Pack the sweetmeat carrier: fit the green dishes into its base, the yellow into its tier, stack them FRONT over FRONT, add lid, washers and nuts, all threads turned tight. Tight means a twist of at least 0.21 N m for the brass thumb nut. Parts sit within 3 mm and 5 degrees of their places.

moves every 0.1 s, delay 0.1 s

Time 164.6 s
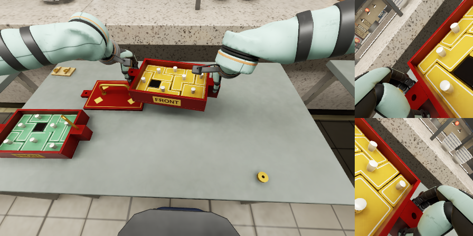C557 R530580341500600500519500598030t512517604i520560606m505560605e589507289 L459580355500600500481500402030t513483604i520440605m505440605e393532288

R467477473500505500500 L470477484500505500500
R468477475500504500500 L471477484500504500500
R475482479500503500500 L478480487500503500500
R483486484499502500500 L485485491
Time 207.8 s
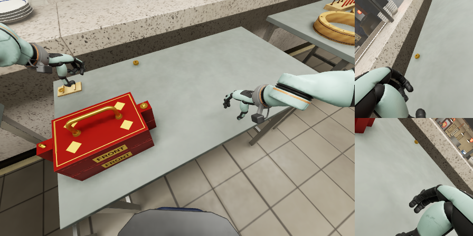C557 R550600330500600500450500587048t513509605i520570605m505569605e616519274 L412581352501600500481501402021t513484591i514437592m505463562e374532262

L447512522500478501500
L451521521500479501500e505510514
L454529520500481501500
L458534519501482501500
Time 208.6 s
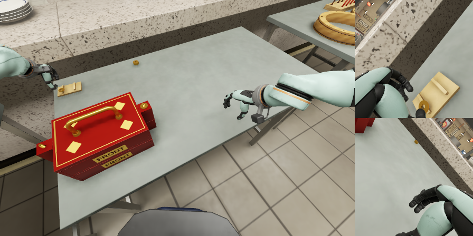C557 R550600330500600500450500587048t513509605i520570605m505569605e616519274 L373603368501600500535500406021t513484591i514437592m505463562e379543272

L494506503
hold
hold
hold
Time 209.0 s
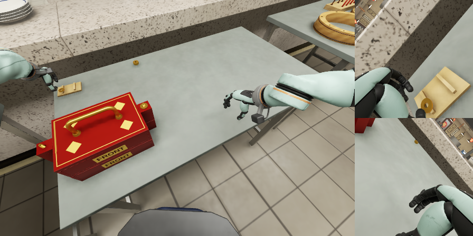C557 R550600330500600500450500587048t513509605i520570605m505569605e616519274 L370606370501600500539500408021t513484591i514437592m505463562e380546275

hold
hold
L501504500
L501509500
L501510500
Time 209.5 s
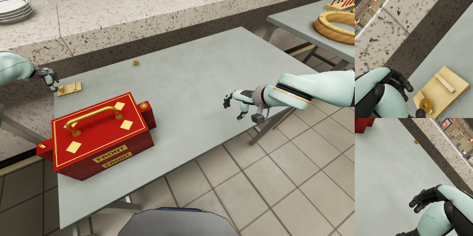C557 R550600330500600500450500587048t513509605i520570605m505569605e616519274 L370608370500600500539500408021t513484591i514437592m505463562e381547275

L501509499
L501508499
L501506499
L501503499500500501500
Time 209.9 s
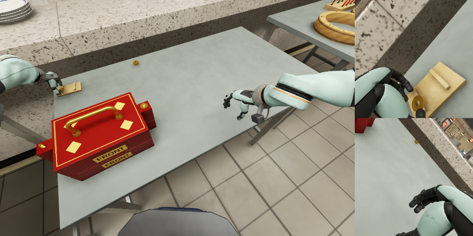C557 R550600330500600500450500587048t513509605i520570605m505569605e616519274 L370612370501600500539500408021t513484591i514437592m505463562e381549276

hold
hold
Lt500497500i500503500
Lt501494500i500505500
hold
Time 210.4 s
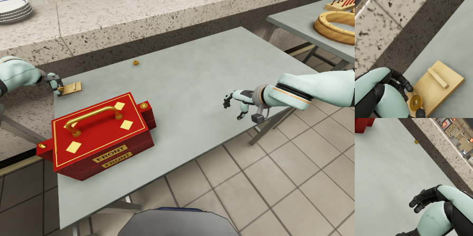C557 R550600330500600500450500587048t513509605i520570605m505569605e616519274 L370613370500600500539500408019t513483591i514439592m505463562e381550276

Li501505500
Li500505500
Li501505500
Lt500498499i501505500
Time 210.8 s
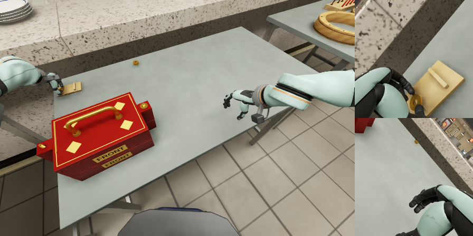C557 R550600330500600500450500587048t513509605i520570605m505569605e616519274 L370613370500600500539500408012t514478591i514444592m505463562e381550276

Lt500497499i501505500
Lt500500499i500501499
Lt500498499i500503498m500500499
Lm500500497
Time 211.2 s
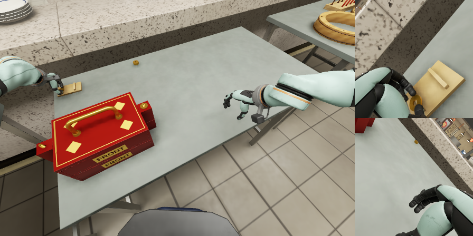C557 R550600330500600500450500587048t513509605i520570605m505569605e616519274 L370613370500600500539500408010t514478591i515447592m505463562e381550276

Lt500496499i500504499
Lm500500497
Li501504498m500500497
hold
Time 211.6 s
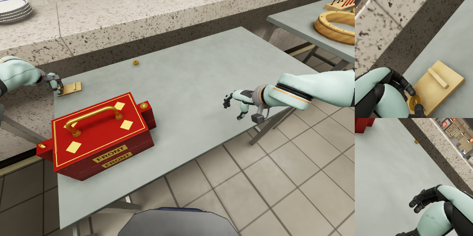C557 R550600330500600500450500587048t513509605i520570605m505569605e616519274 L370613370500600500539500408010t514478591i515446592m505463559e381550276

L500497499
L500492499
L501485499
L501477499
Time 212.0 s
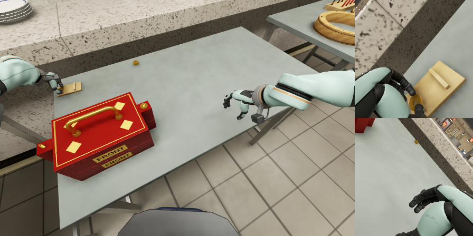C557 R550600330500600500450500587048t513509605i520570605m505569605e616519274 L370612370500600500539500408010t514478591i515447592m505463557e381549276

L501471499
L501474498
L501481499
L500490499
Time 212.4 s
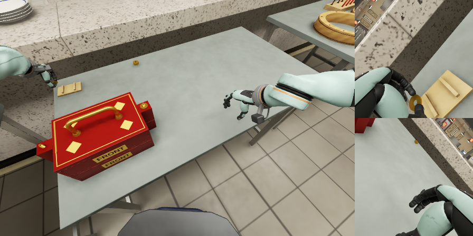C557 R550600330500600500450500587048t513509605i520570605m505569605e616519274 L370602370500600500539500408010t514478591i515447592m505463557e380545275

L500496499
hold
hold
hold
B500494505
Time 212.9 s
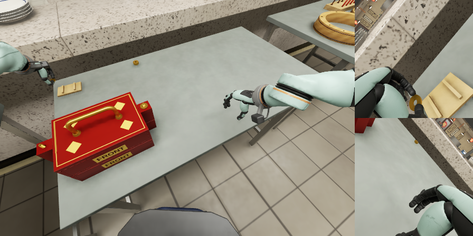C557 R550600330500600500450500587048t513509605i520570605m505569605e616519274 L370600370500600500539500408010t514478591i515447592m505463557e380544275

B501484514
B502473525
B503463534
B504454541
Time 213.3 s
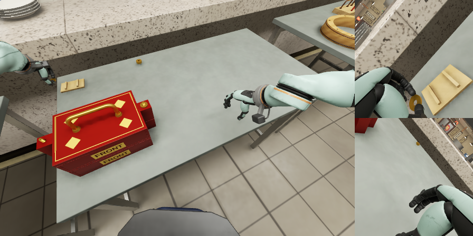C557 R551600330500600500450500587048t513509605i520570605m505569605e616519272 L371600370500600500539500408010t514478591i515447592m505463557e381544277

B504447548
B505442554
B506438557
B506436559
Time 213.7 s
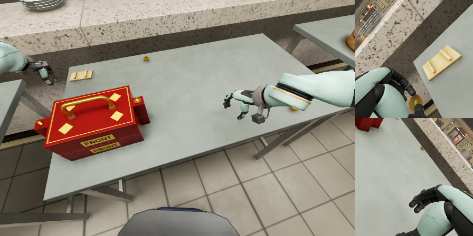C557 R551600330500600500450500587048t513509605i520570605m505569605e616519274 L370600371500600500539500408010t514478591i515447592m505463557e381544275

B506436559
B506437557
B506441553
B505447548
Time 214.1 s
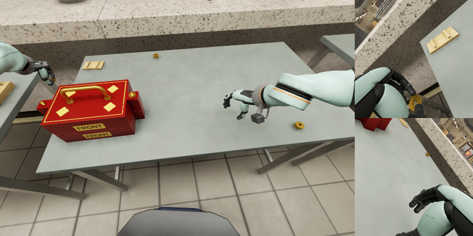C557 R550600330500600500450500587048t513509605i520570605m505569605e613519272 L370600371500600500539500408010t514478591i515447592m505463557e378544278

B504455541
B503464533
B502474524
B501485514
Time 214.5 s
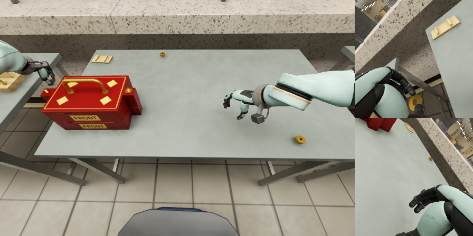C557 R550600330499600500450500587048t513509605i520570605m505569605e614519273 L369599370499600500539500408010t514478591i515447592m505463557e378544276

hold
hold
hold
hold
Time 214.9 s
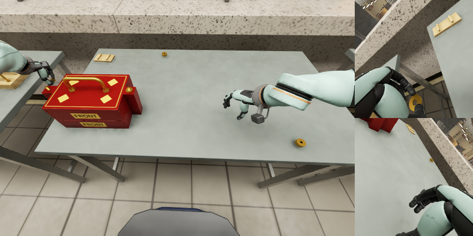C557 R550600330500600500450500587048t513509605i520570605m505569605e616519274 L370600370500600500539500408010t514478591i515447592m505463557e380544275

hold
L505489496500500501500
L507479492500499501500
L510467486499498502500
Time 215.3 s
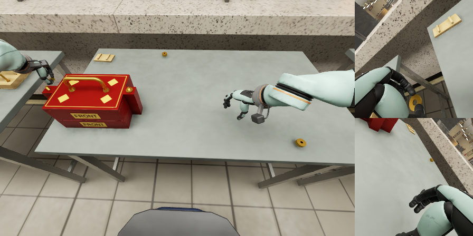C557 R550600330500600500450500587048t513509605i520570605m505569605e616519274 L371597369499600500539500408010t514478591i515447592m505463557e380543274

L514457481498498503500
L520455474498497505500
L526460467497496506500
L529479463497496507500
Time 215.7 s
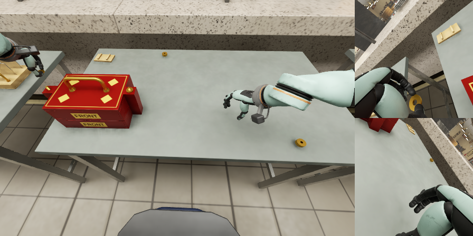C557 R550600330500600500450500587048t513509605i520570605m505569605e616519274 L378580360493600498543501410010t514478591i515447592m505463557e377534267

L529500463497496507500
L522509471497496505500
L515509481498497503500
L508505490
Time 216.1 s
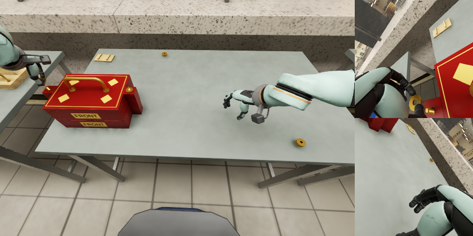C557 R550600330500600500450500587048t513509605i520570605m505569605e616519274 L388580347484599494548503412010t514478591i515447592m505463557e374529261

hold
hold
hold
L500500498501500495500
L500501498503500490500
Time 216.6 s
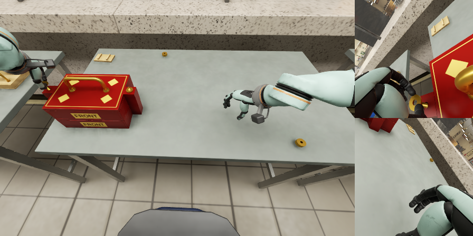C557 R550600330500600500450500587048t513509605i520570605m505569605e616519274 L389581345484598493549502413010t514478591i515447592m505463557e374529260

L499501498504500489500
L499501498504500489500
L500504499502500492500
L500506499
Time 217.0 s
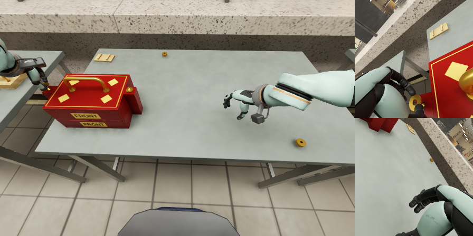C557 R550600330500600500450500587048t513509605i520570605m505569605e616519274 L389582345499600498549499413010t514478591i515447592m505463557e373528256

L500508499
L501508499m500500499
L500504498
L500500498501500500500
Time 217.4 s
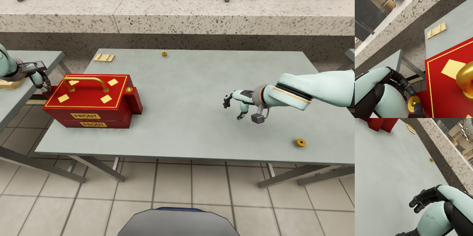C557 R550600330500600500450500587048t513509605i520570605m505569605e616519274 L389586345502600498549498413008t515476590i515447591m505463556e373529256

Lt500499499i500503499
hold
Li500502499
Lt500499500i500501500
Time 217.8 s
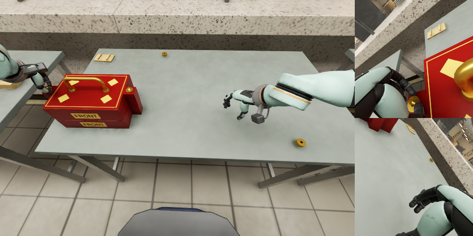C557 R550600330500600500450500587048t513509605i520570605m505569605e616519274 L389587345502600499549498413008t515476590i515447591m505463556e372529255

Lt499501500i500499500
Lt499502500i500499500
Lt499503501i500498500
Lt500503500i500497500
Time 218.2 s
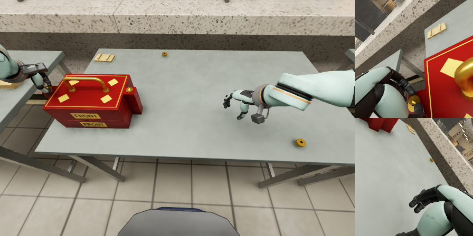C557 R550600330500600500450500587048t513509605i520570605m505569605e616519274 L389587345502600499549498413009t514477590i515446591m505463556e372529255

Lt500505500i500494500m500500502
Lt500503500i499494500m500500504
Li499496500m500500505
Lm500500504
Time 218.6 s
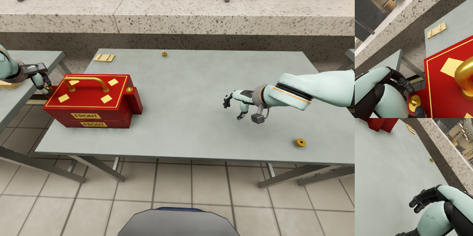C557 R550600330500600500450500587048t513509605i520570605m505569605e616519274 L389587345502600499549498413017t514482590i515441592m505464558e373529255

hold
hold
L500497499m500500501
L501492501500501500500
L501487505500503500500t500502500i500498500
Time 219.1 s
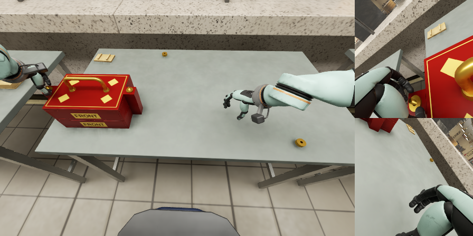C557 R550600330500600500450500587048t513509605i520570605m505569605e616519274 L389587345502600499549498413018t514482591i514439592m505464562e373529255

L502487513501506501500
L504489520501509502500
L504493519500508502500
L503495513501506501500
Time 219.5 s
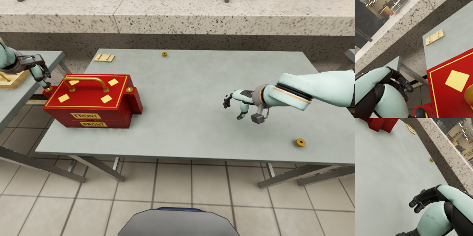C557 R550600330500600500450500587048t513509605i520570605m505569605e616519274 L390582351501600499541499409020t514484591i514438592m505464562e374530259

L501496506
hold
L501497499500500500500
hold
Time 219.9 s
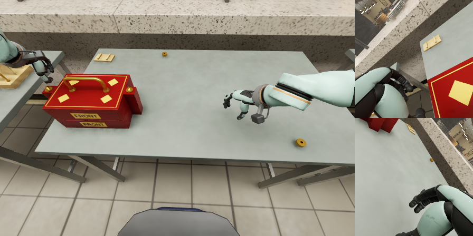C557 R550600330500600500450500587048t513509605i520570605m505569605e616519274 L390581355500600500536500407021t514484591i514437592m505464562e374531262

hold
hold
B502501492
B505501479
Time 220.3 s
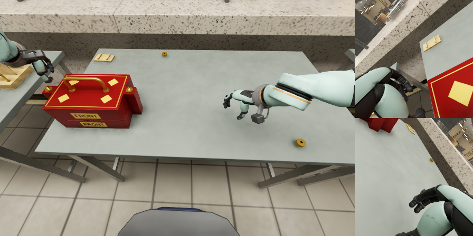C557 R550600330500600500450500587048t513509605i520570605m505569605e616519274 L391581355500600500536500407021t514484591i514437592m505464562e374531262

B508502465
B512502453
B515503442
B516503435
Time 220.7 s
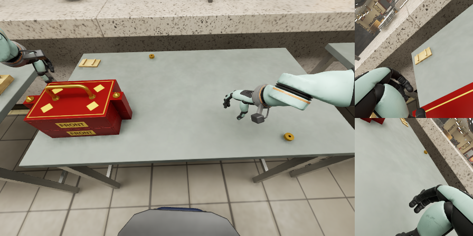C556 R550600331500600500450500587048t513509605i520570605m505569605e616519275 L391581355500600500536500407021t514484591i514437592m505464562e375531263

B517503430
B517503429
B517504431
B516503436
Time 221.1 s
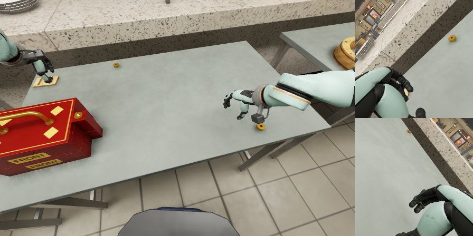C557 R550600330500600500450500587048t513509605i520570605m505569605e616519274 L391581355500600500536500407021t514484591i514437592m505464562e375531262

B514503444
B511502454
B508502466
B504501480
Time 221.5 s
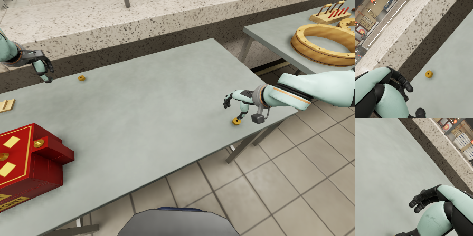C557 R550600330500600500450500587048t513509605i520570605m505569605e616519273 L391581354500600499536499407021t514484591i514437592m505464562e374531261

hold
hold
hold
hold
